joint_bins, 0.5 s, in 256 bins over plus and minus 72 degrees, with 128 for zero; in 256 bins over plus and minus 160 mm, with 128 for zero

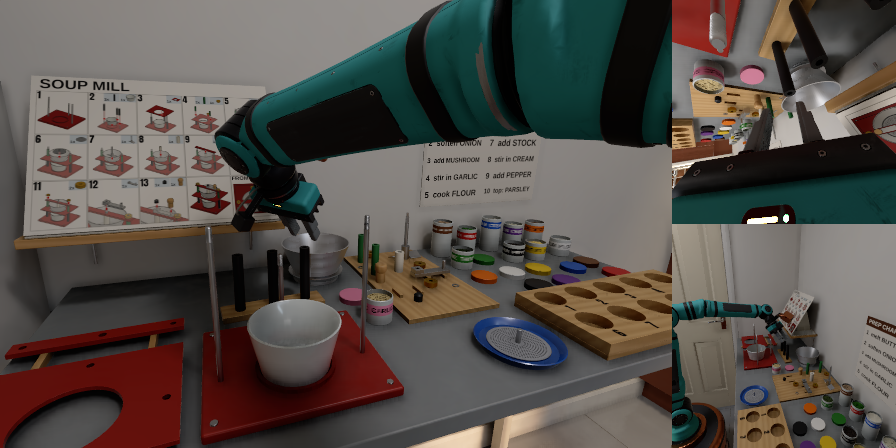R joints -28 0 99 -39 64 80, 713 204 164, 55 -35 -76, 61 79 7, 34. Base. Camera 65 265 353, 95 -18 -26, -18 -98 1

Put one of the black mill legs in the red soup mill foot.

128 130 128 124 126 126 78 128 128 128
